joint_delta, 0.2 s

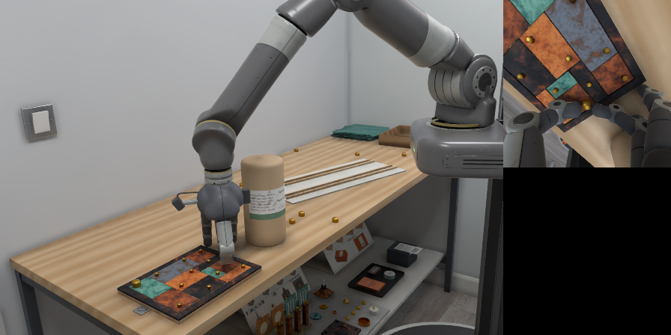R joints -38 50 -13 93 4 45 73, 577 285 25, 0 0 -100, 39 -92 0, 16, tips 0 -21 157, 30 96 175, 0 18 158, -30 98 175. Torso joints 714. Base. Camera 268 1203 510, 24 -93 -28, -97 -23 -5

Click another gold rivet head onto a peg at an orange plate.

R500499500500499501500504t500498501i500521489m500503502r500518489 B500500500
